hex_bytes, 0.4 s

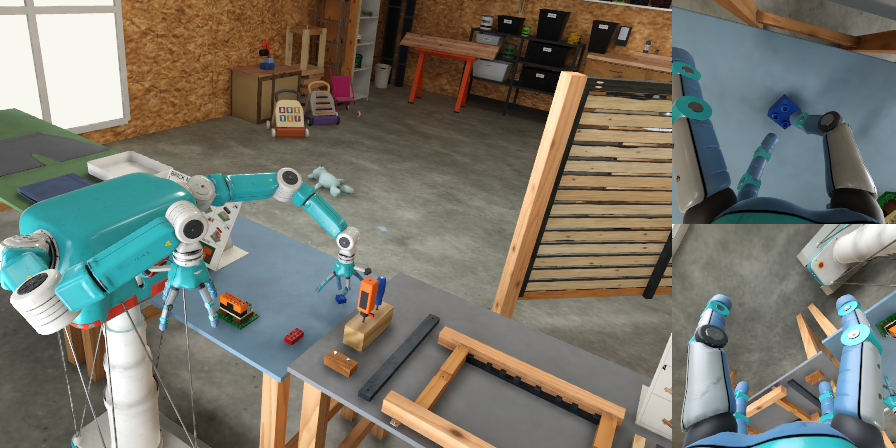R -248 707 920, 0 100 0, 53 0 85, 126, tips 0 -73 123, 72 0 123, 0 72 123, -72 0 123. L 131 1078 1591, -1 100 -1, 38 -1 -92, 22, tips 0 18 123, 96 0 109, 0 -18 123, -96 0 108. Base. Camera 1129, 5 45 89, 99 -10 0

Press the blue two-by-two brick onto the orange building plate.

8008008008008008000008008008008008008008008008008008008008008079027FC81780FD1B800800800800800800800800800800800800800800800
